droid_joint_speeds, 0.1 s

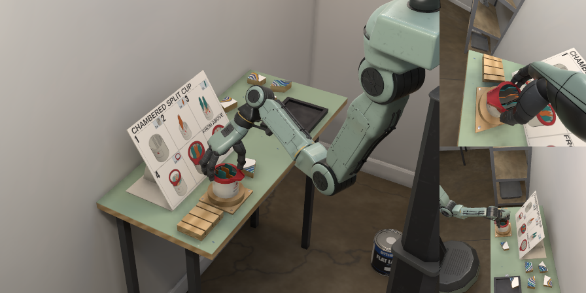R joints 10 15 95 36 -98 -70, 580 38 110, 3 -2 -100, 37 93 -1, 82, tips 19 8 149, 31 110 150, 8 109 150, -13 52 67. Torso joints 778. Camera -569 1154 1390, 58 -55 -60, -70 -71 -2

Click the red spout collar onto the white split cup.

[0.00, -0.01, -0.06, -0.01, 0.06, -0.04, 0.42, 0.000, 0.000, 0.000, 0.000, 0.000, 0.000, 0.000, 0.000, 0.000, 0.000, 0.000, 0.000, -0.001]
